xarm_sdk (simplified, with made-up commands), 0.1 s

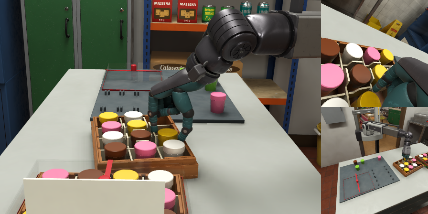R 738 306 936, 0 0 -100, 89 -46 1, 27, tips 15 14 122, 15 78 123, 7 33 73, -8 28 68, -18 31 59. Base. Camera 669 1034 1240, 11 -94 -33, -99 -12 3
arm.set_servo_cartesian([738.0, 306.3, 935.9, 179.7, 0.0, 62.9])
arm.set_gripper_position(244)
arm.move_thumb(14.9, 13.9, 121.7)
arm.move_index(14.9, 78.2, 123.1)
arm.move_middle(7.0, 32.9, 73.4)
arm.move_ring(-8.2, 28.4, 67.6)
arm.move_little(-17.8, 31.1, 59.4)
base.move(0.0, 0.0, 0.0)

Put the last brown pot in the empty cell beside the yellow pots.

arm.set_servo_cartesian([738.4, 306.9, 940.7, 179.7, 0.0, 62.9])
arm.set_gripper_position(240)
arm.move_thumb(14.8, 15.9, 121.7)
arm.move_index(14.8, 79.3, 123.1)
arm.move_middle(7.0, 33.9, 79.4)
arm.move_ring(-8.2, 30.6, 74.3)
arm.move_little(-17.6, 31.1, 66.5)
base.move(-0.1, 0.2, 0.0)
